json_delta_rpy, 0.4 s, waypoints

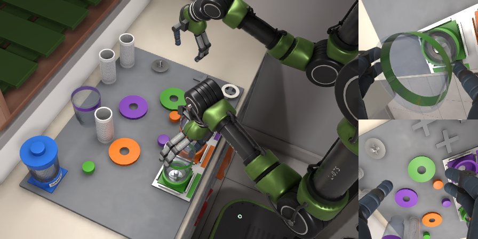R 522 -221 1019, 0 0 -100, -96 29 0, 72, tips 0 -45 145, 12 44 146, -12 44 147. L 399 111 939, 25 43 -87, -43 -75 -50, 94, tips 0 56 145, 12 -56 147, -12 -55 147. Base. Camera 233 692 1918, 18 -57 -80, -91 -41 9

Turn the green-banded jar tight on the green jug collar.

{"right": {"position": {"x": -0.4, "y": -0.1, "z": 0.1}, "thumb": {"thumb_x": 0.0, "thumb_y": 0.2, "thumb_z": 0.0}, "index": {"index_x": 0.0, "index_y": -0.4, "index_z": 0.0}, "middle": {"middle_x": 0.0, "middle_y": 0.5, "middle_z": 0.0}}, "left": {"position": {"x": -0.3, "y": 2.1, "z": -1.4}, "rotation": {"roll": 0.3, "pitch": 0.0, "yaw": -24.3}, "grip": 0.63, "thumb": {"thumb_x": 0.0, "thumb_y": -33.0, "thumb_z": -3.0}, "index": {"index_x": 0.0, "index_y": 23.5, "index_z": 0.0}, "middle": {"middle_x": 0.0, "middle_y": 22.4, "middle_z": 0.0}}}
